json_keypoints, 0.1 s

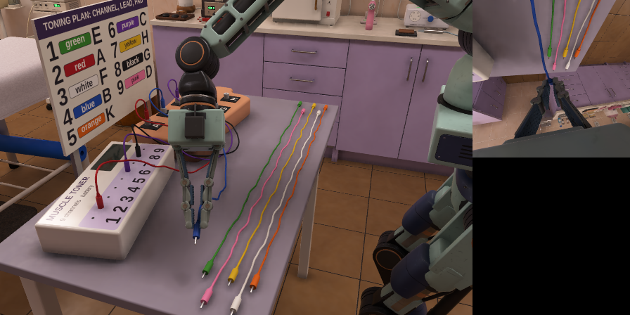R 438 498 121, -27 55 -79, -90 -43 1, 10. Base. Camera 133 965 549, 38 -78 -49, -90 -44 -1
{"arm": {"points": [470.5, 432.5, 215.9, 451.6, 504.8, 120.8, 424.3, 491.8, 121.2]}, "base": [0.0, 0.0, 0.000]}

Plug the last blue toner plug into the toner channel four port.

{"arm": {"points": [468.1, 441.6, 255.5, 442.0, 498.2, 152.4, 425.2, 487.3, 152.7]}, "base": [-0.1, 0.1, 0.000]}
